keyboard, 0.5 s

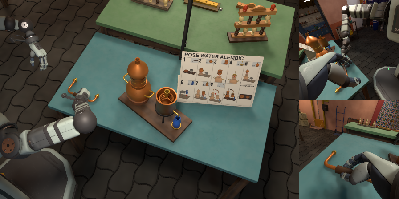R -366 1376 876, -52 79 33, 53 0 85, 15, tips 13 23 104, 20 50 105, 4 53 105, -8 35 47. L -541 1191 927, -22 86 -47, -88 3 47, 45, tips 13 -11 105, 20 -68 105, 5 -68 105, -8 -34 56. Base. Camera 1427, 1 85 53, 100 -1 0

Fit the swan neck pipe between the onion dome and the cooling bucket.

R> d6 r13 s22 k2 q4 j1 x15
